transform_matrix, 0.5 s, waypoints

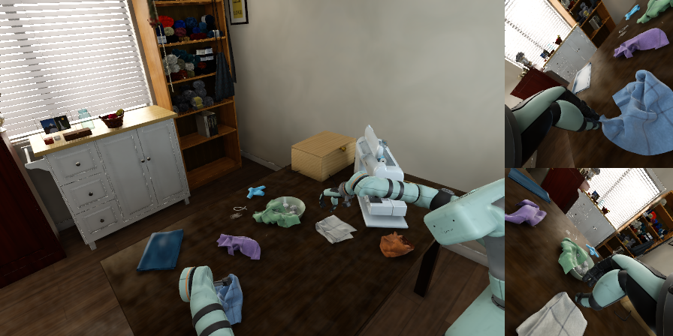R 726 -99 152, 17 3 -98, 97 17 17, 22, tips 13 22 104, 18 57 106, 3 57 105. L 674 491 133, 7 -1 -100, -100 0 -7, 0, tips 11 -31 106, 19 -41 105, 4 -41 105. Base. Camera 84 600 845, 77 -44 -47, -54 -84 -8
right matrix: -0.172 0.970 0.171 0.726 0.985 0.169 0.030 -0.099 0.000 0.173 -0.985 0.152; gripper: 0.022; thumb: 0.013 0.022 0.104; index: 0.018 0.057 0.106; middle: 0.003 0.057 0.105
left matrix: 0.000 -0.998 0.069 0.674 -1.000 -0.001 -0.009 0.491 0.009 -0.069 -0.998 0.133; gripper: 0.000; thumb: 0.011 -0.031 0.106; index: 0.019 -0.041 0.105; middle: 0.004 -0.041 0.105
base: 0.000 0.000 0.000

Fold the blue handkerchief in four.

right matrix: -0.243 0.951 0.189 0.704 0.970 0.244 0.019 -0.097 -0.028 0.188 -0.982 0.157; middle: 0.003 0.056 0.105
left matrix: -0.001 -0.998 0.058 0.669 -1.000 0.000 -0.010 0.483 0.010 -0.058 -0.998 0.183; thumb: 0.014 -0.047 0.101; index: 0.017 -0.033 0.102; middle: 0.004 -0.037 0.103
base: 0.000 0.000 -0.001
